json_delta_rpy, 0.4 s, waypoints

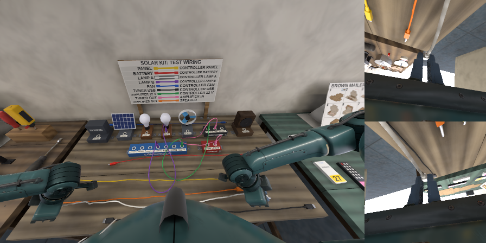R 245 -294 96, -12 -65 -75, 98 -21 2, 10. L 237 431 94, -14 65 -75, -97 -23 -1, 10. Base. Camera 112 -4 570, 75 -3 -66, -5 -100 0

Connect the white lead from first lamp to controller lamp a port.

{"right": {"position": {"x": 79.0, "y": 128.3, "z": 55.7}, "rotation": {"roll": 19.5, "pitch": -12.4, "yaw": -15.1}, "grip": 0.00}, "left": {"position": {"x": 104.2, "y": -73.6, "z": 58.9}, "rotation": {"roll": -21.3, "pitch": -8.8, "yaw": 7.8}, "grip": 0.00}, "base": {"forward": -0.1, "left": -0.1, "turn_left": 0.0}}
